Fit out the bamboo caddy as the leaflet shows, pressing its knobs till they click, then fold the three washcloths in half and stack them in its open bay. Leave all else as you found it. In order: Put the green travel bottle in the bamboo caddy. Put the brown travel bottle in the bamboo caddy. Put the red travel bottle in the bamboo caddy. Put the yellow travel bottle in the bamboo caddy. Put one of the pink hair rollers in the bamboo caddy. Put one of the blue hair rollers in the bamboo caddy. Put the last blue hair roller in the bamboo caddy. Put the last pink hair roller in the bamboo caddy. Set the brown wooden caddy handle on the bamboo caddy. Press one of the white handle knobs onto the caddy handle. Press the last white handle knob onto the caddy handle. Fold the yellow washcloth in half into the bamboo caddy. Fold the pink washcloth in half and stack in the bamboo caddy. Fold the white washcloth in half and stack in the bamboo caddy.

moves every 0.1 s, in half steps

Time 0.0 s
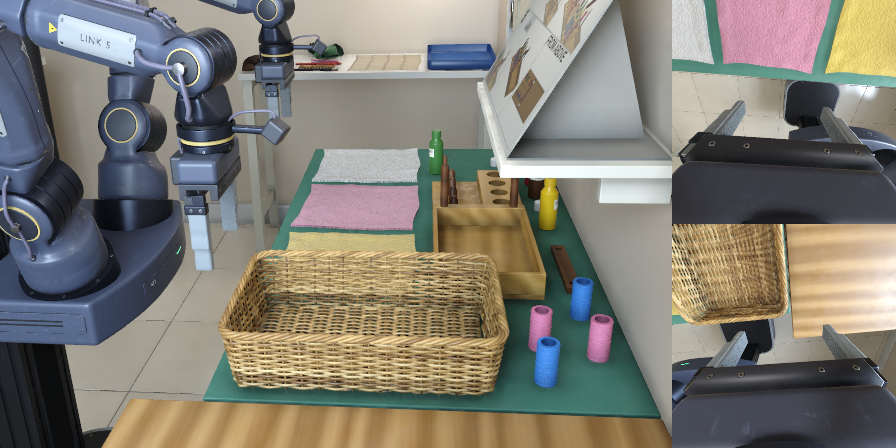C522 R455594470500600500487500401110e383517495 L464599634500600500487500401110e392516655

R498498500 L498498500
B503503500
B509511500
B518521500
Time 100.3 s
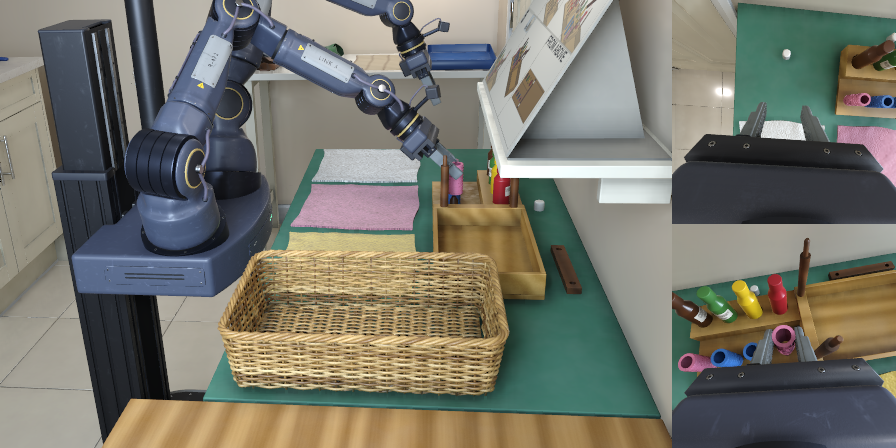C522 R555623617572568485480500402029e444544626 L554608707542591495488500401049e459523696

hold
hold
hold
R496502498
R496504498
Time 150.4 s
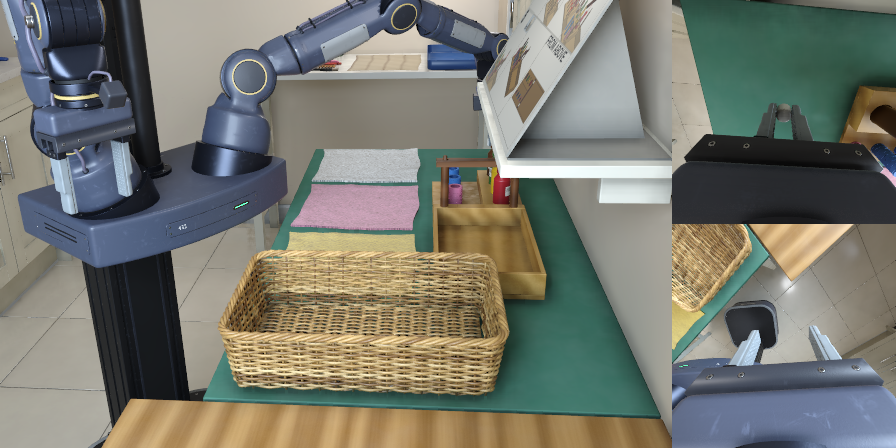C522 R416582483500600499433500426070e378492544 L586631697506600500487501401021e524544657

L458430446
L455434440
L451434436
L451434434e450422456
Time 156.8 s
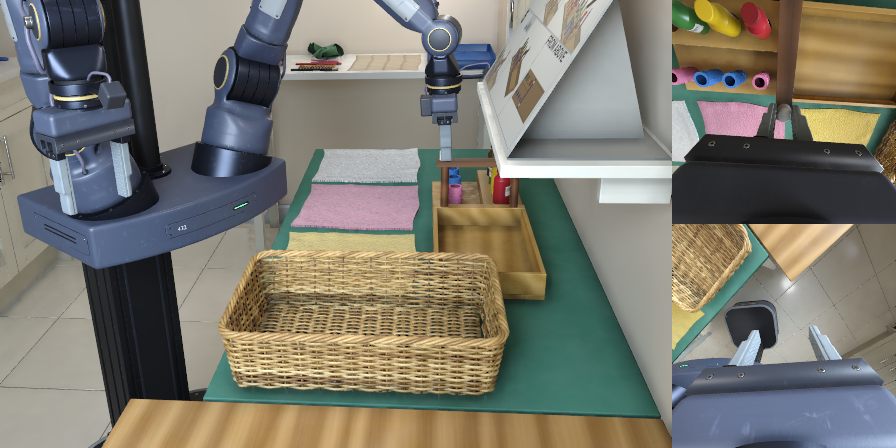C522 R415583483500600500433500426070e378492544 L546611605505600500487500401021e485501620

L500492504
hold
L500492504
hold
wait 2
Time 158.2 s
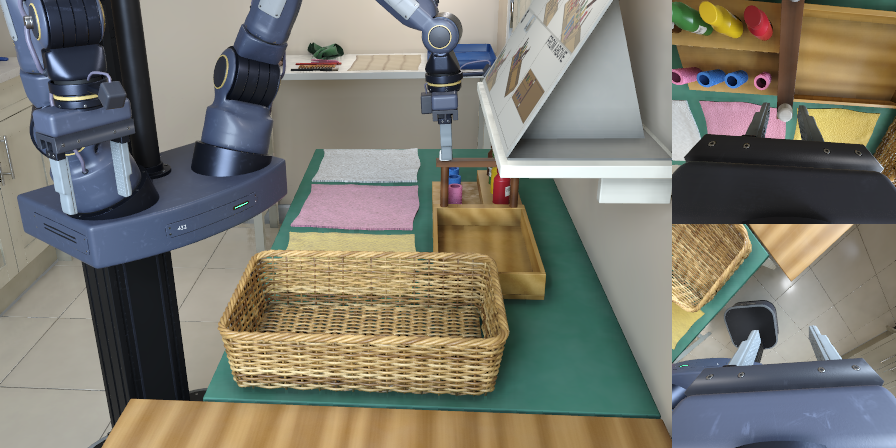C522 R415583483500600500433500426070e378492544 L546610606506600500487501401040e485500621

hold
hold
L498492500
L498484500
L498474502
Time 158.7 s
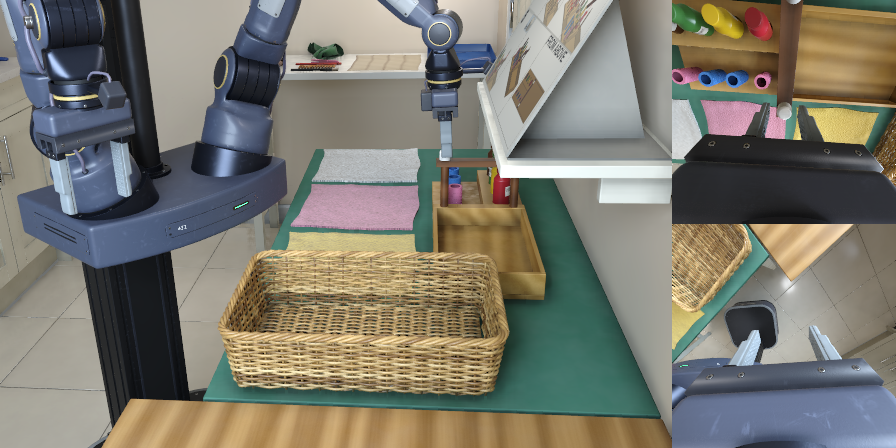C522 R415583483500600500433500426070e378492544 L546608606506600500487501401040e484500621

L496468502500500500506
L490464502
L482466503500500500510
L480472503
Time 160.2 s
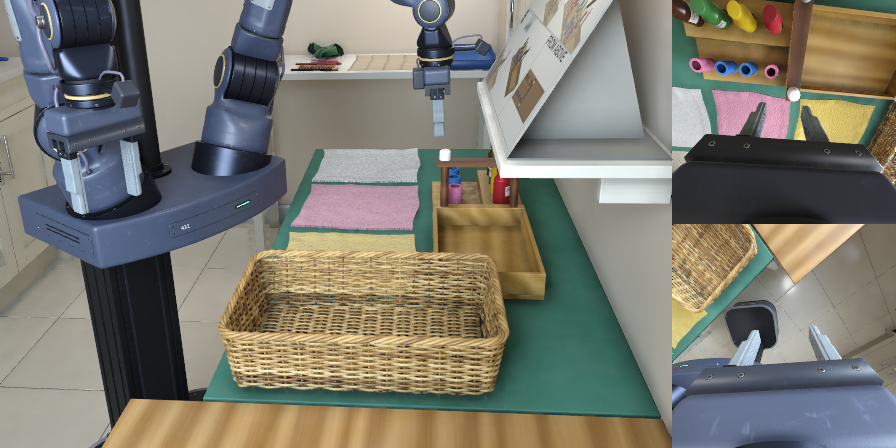C522 R420583484500600500436500423070e381492544 L543599612506600501490501400050e478496631

B499510551
B499512560
B498513567
B498514574
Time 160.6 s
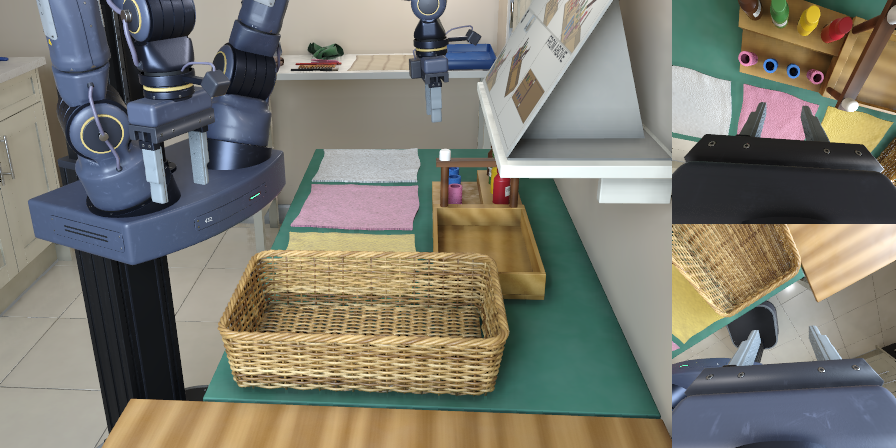C522 R445583493500600500450500413070e395492545 L543599640505600501508501400050e475496648

B498514575
B498514576
B498514573
B498513568
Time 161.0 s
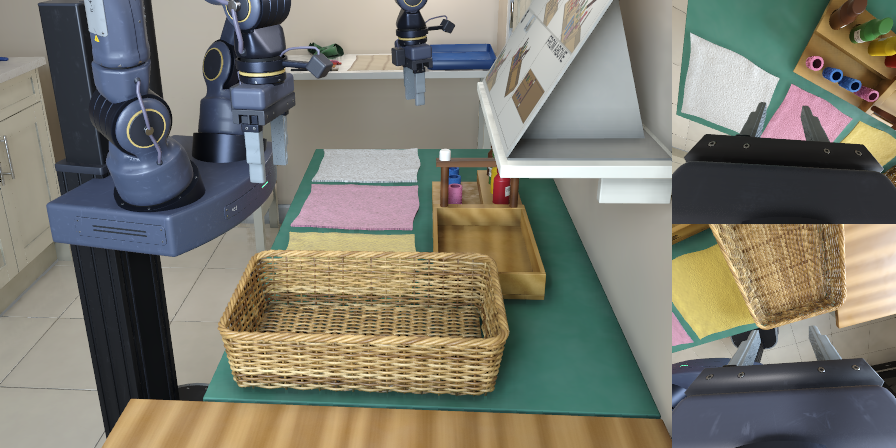C522 R475583513500600500473500404070e416492552 L534599680505600503532501405050e466496672

B498511560
B498510551
B499508538
B500505526
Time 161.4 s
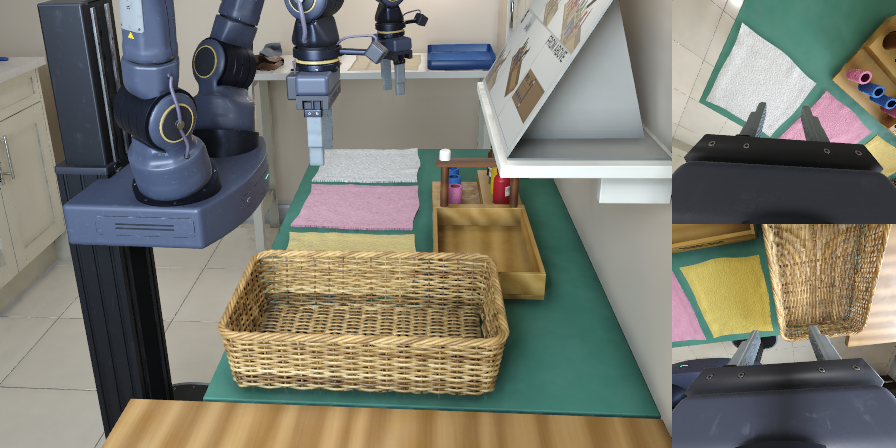C522 R489582526500600500486500401070e424492556 L526599699505600503544501410050e460496681

B500502512
hold
hold
hold
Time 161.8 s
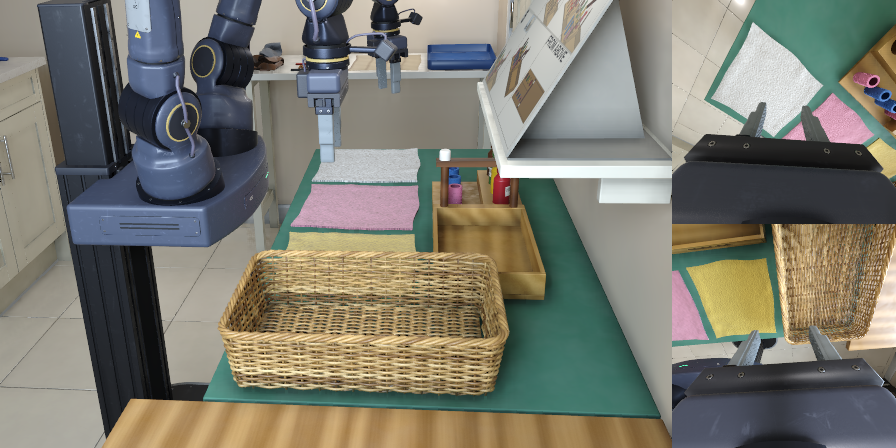C522 R491583528500600500488500401070e425492557 L524599702505600503546501411050e459496683

hold
R498506502500494500500 L495504486500496500500
R498514504500486500497 L492510466500490500500
R498522508500476500500 L486516445500484500500
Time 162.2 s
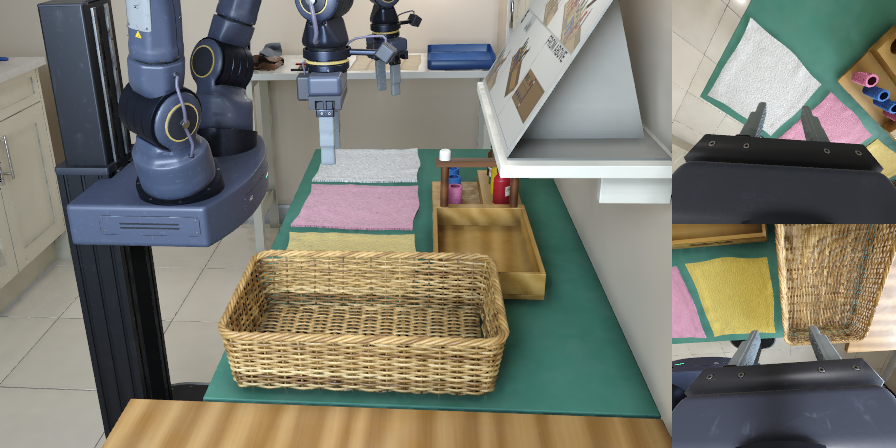C522 R491584529500600500493500400070e426492557 L524600699504600503549501413050e459496681

R498528510500470500500 L483518433498478500500
R500530510500468500500 L481522429498478500500
R499532512500466500500 L481522425498478500500
R500532510500466498497 L481522425498476502500
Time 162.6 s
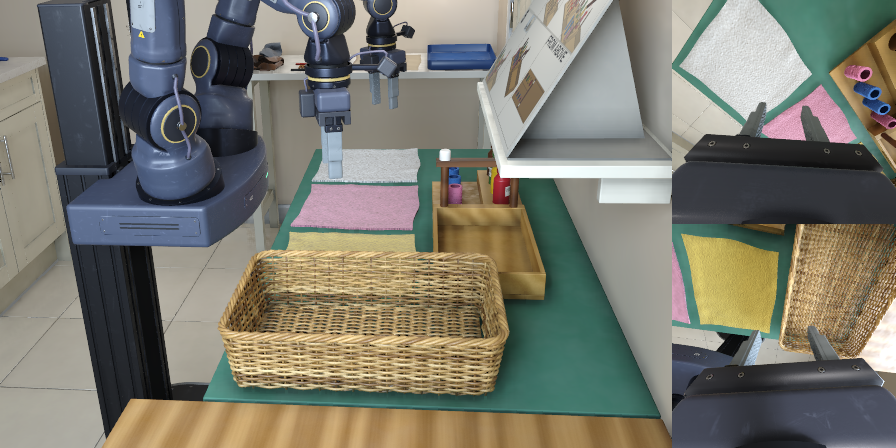C522 R491591531500600500516500401067e429492558 L520605684504600503562500422050e459495674

R498530510500468498495 L481522427498476502500
R498530510500468500500 L481522425498478500500
R497532512500468500500 L481522425498478500500
R499532512500466500500 L481522425498478500500
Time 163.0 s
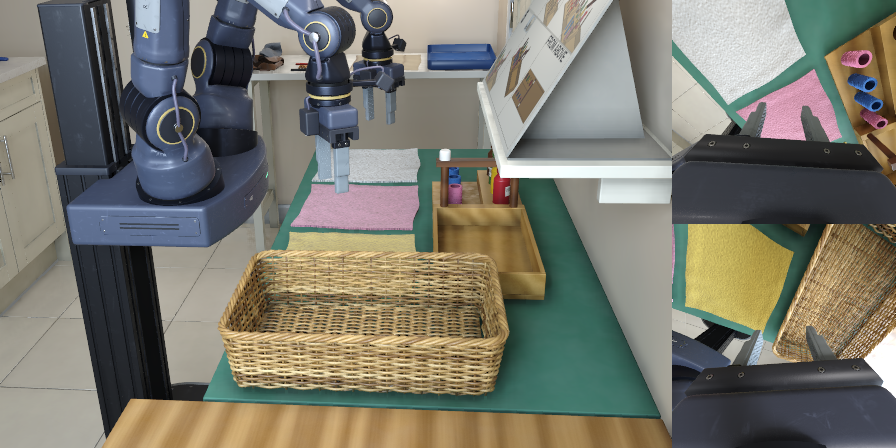C522 R491598533500600500539500408062e432493557 L517610668502600503575500434050e459496664

R499530512500466500496 L481522425498476500500
R499530512500468500500 L481522425498476500500
R497532512500468500500 L481524425498478500500
R498530510500468500500 L481522427498478500500e499516440
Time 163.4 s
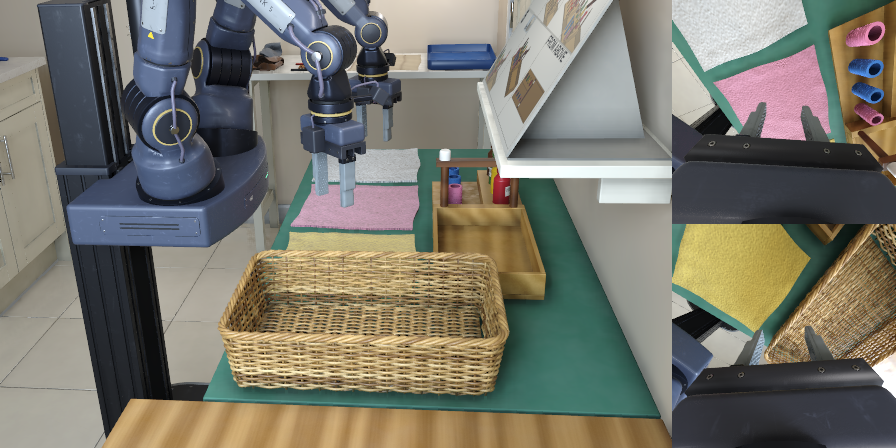C522 R491605535500600500561500421058e437494557 L513615652502600503585500448050e459498653

R500530510500466498497 L481522427498478500500e495516440
R499532512500466498500 L483522425498478500500e494518444
R499532512500468500500 L481522425496476502500e494520446
R499530512500468500500 L481522427496476502500e492520448
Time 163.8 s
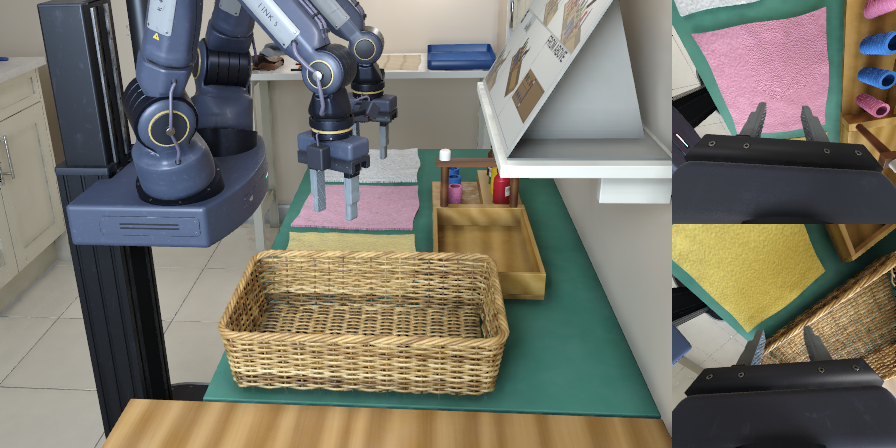C522 R492612537500600500578500438055e442496557 L509620635501600502593500463050e458502640

R497530512500468500496 L483522427498478500500
R497530512500468500500 L481522425498478500500
R499530512500466500500 L481522427498478500500
R499530512500466500500 L483524429498480500500
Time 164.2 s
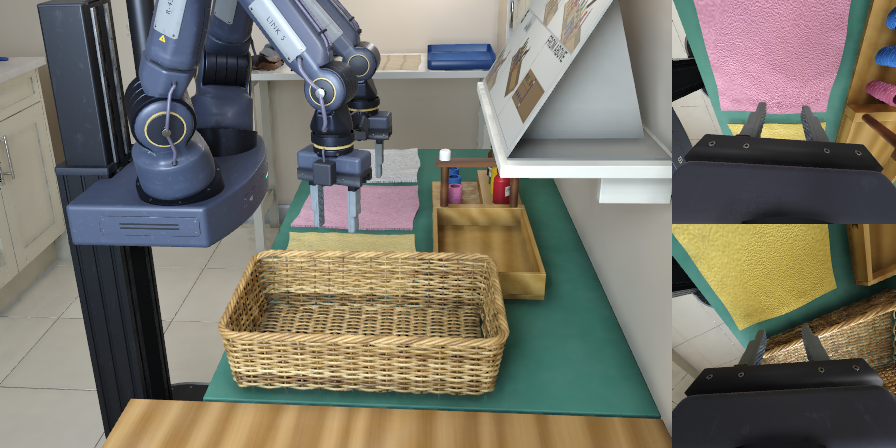C522 R492619540500600500591500459051e447498556 L505625619500600501598500479050e455507628

R497532512500468500497 L483526431498484500500
R499532512500470498500 L485528437498490500500
R499532512500470498500 L484532443
R499538512500478500500 L484534443
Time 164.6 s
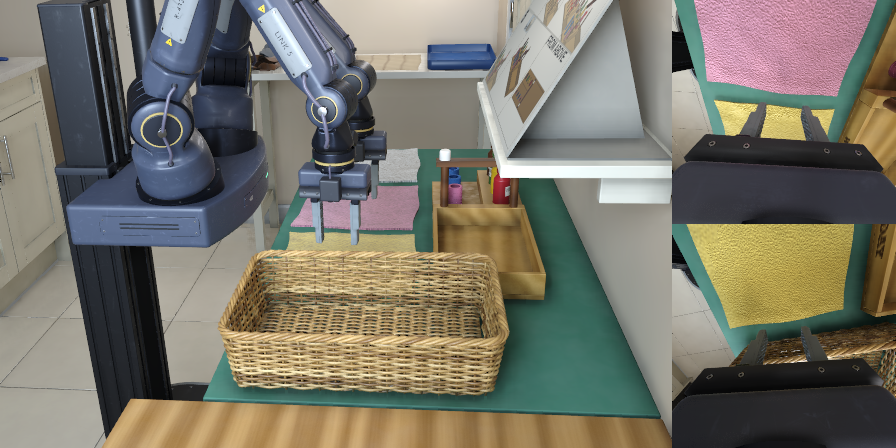C522 R492626542500600500598500482048e453501554 L502632605500600500599500488050e453514619

R500544510500488500500e544524504 L486534443
R500550510500494500500e548528504 L486534445
R500552510e550532498 L486534449
R498552508 L488534461
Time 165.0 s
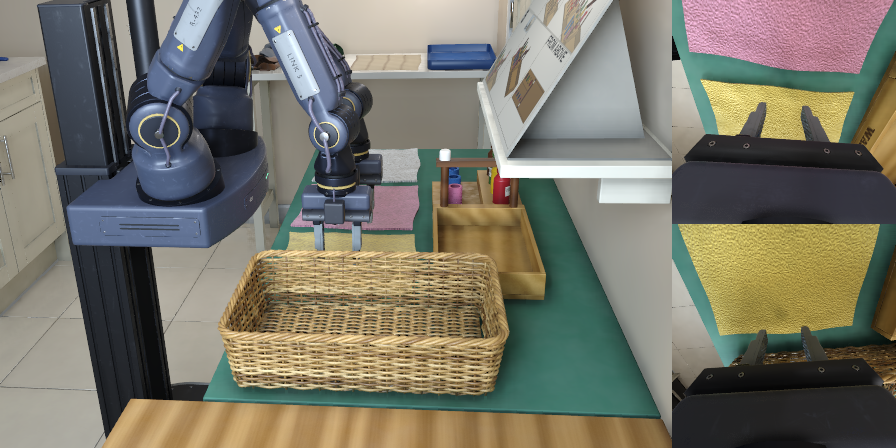C522 R492637544499600500599501488048e463506554 L499639593500600500599500488050e451521611

R500548508 L491534476
R500534506 L496528490
R498522504 L498520498
R498510502 L498508502
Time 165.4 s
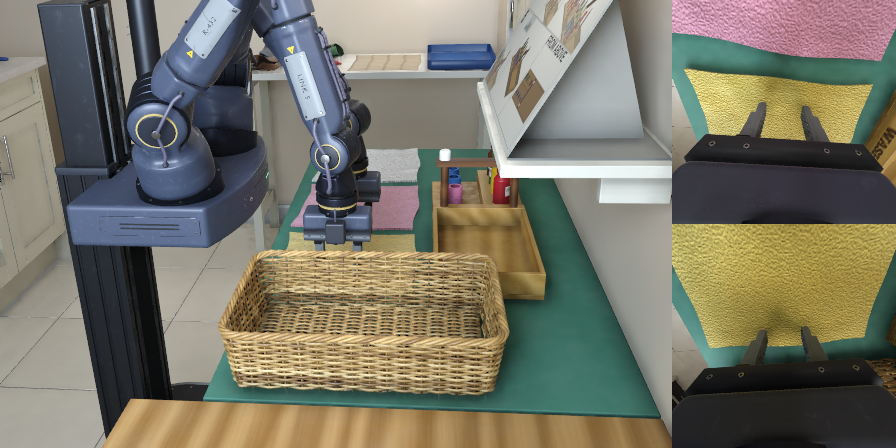C522 R492645544500600500599500488048e470512553 L499646589500600500599500487050e453526608

L498502502
R500500502 L498500502
L500500502
hold
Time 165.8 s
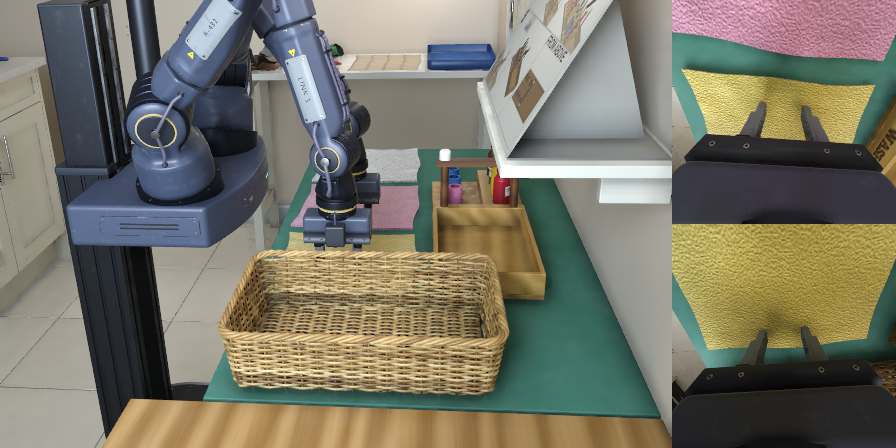C522 R492646544500600500599500488048e471513552 L498646589500600500599500487050e453526608

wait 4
R498498504 L498500504
hold
hold
L500498502
hold
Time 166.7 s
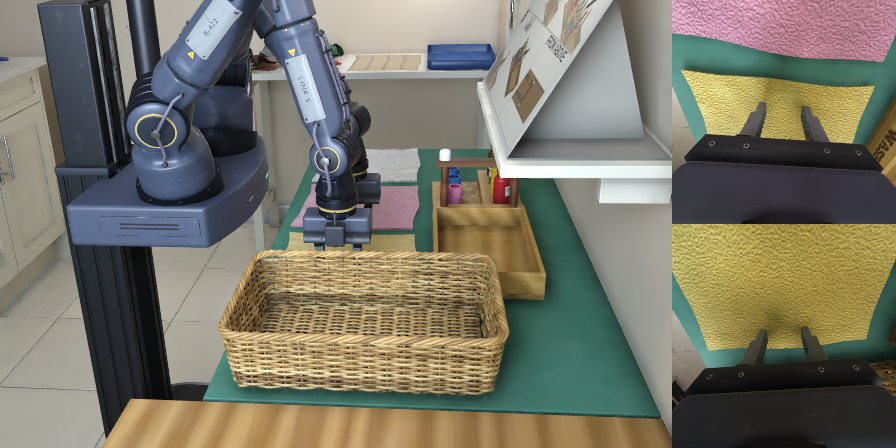C522 R492646545500600500599500488048e471513553 L499646590500600500599500487050e453526608

hold
R498504502 L496504502
R498508502 L494508504
R498508502 L496508504
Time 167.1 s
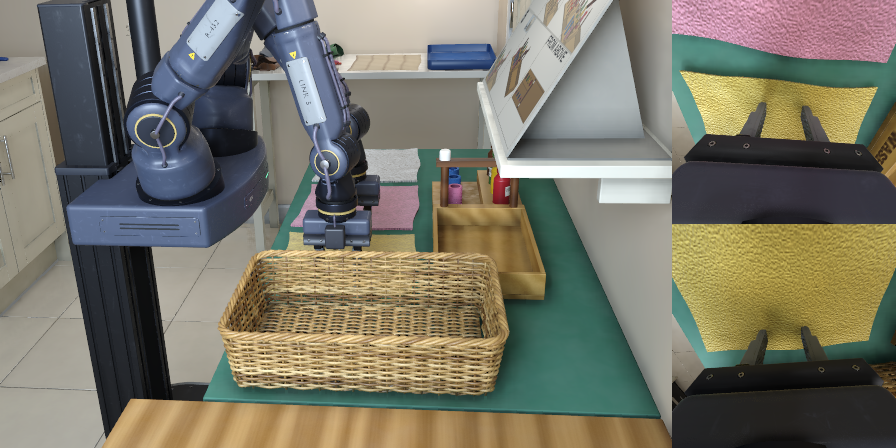C522 R492648545500600500599500488048e471513552 L498648590500600500599500487050e453526607

R498506502498500498500 L498506502500498500497
R498506502 L498506502
L498506502
L498506502500500502508
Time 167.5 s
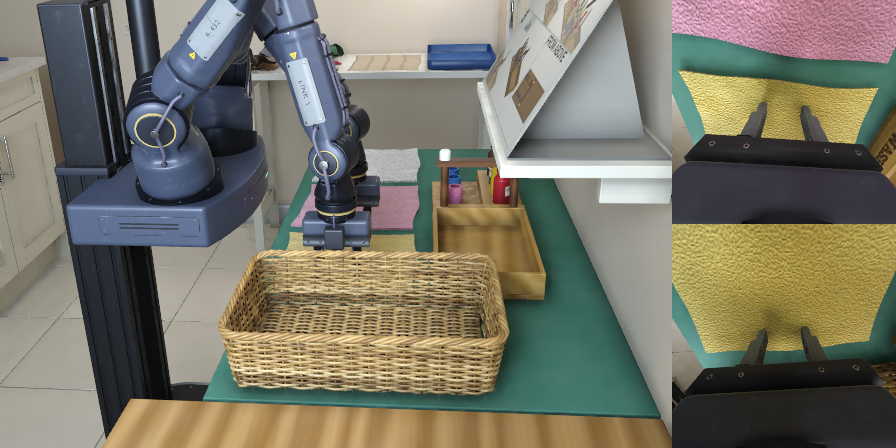C522 R492648545500600500599499488048e472514553 L498648590500600500599500488048e454527607

L498506502500500500510
L498506502500500500500
hold
hold
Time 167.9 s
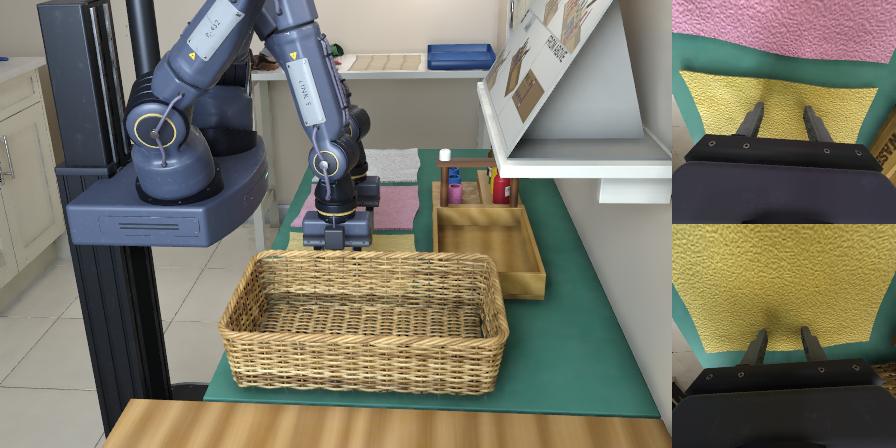C522 R492648545500600500599500488048e472514553 L498648590500600500599500488057e454527607

L498506502500500500490
hold
hold
R498504502500500500492 L498504504
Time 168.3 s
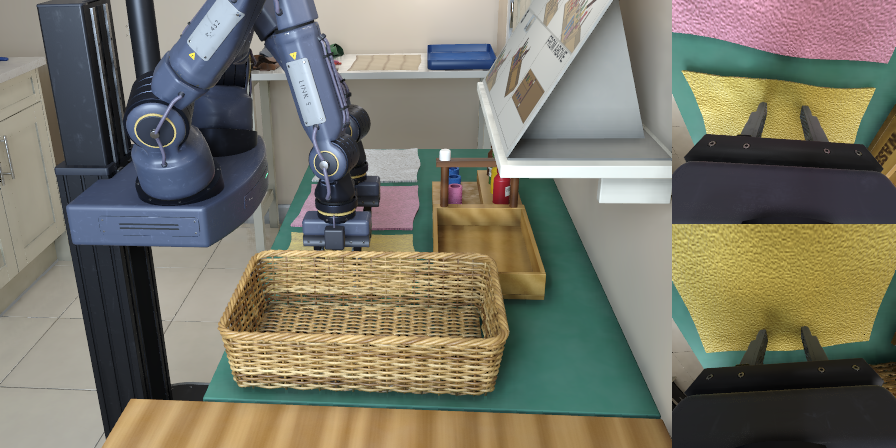C522 R492648545500600500599500488048e472514553 L498648590500600500599500488048e454527607

R498504502500500500490 L496504504500500500490
R498502502500500500490
R498502502500500500494
L498504502502500500503
